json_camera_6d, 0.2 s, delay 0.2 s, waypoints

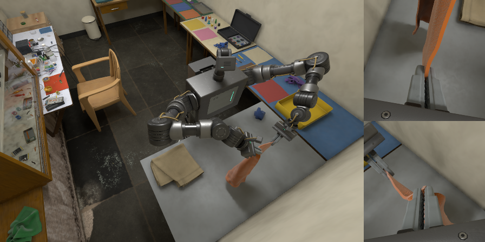R 373 146 848, 79 39 48, -6 82 -56, 4. L 514 124 993, -42 75 51, -56 -66 50, 3. Base. Camera 2038, 1 -56 -83
{"right": {"position": [0.373, 0.146, 0.848], "rotation": [0.617, -0.414, -0.670, -0.058, 0.824, -0.563], "gripper": 0.004}, "left": {"position": [0.514, 0.124, 0.993], "rotation": [-0.714, 0.073, -0.696, -0.558, -0.661, 0.503], "gripper": 0.003}, "base": [0.000, 0.000, 0.000]}

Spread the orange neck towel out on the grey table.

{"right": {"position": [0.376, 0.149, 0.850], "rotation": [0.614, -0.334, -0.715, -0.205, 0.807, -0.554], "gripper": 0.000}, "left": {"position": [0.524, 0.120, 0.987], "rotation": [-0.756, 0.131, -0.642, -0.547, -0.665, 0.509], "gripper": 0.000}, "base": [0.000, 0.000, 0.001]}
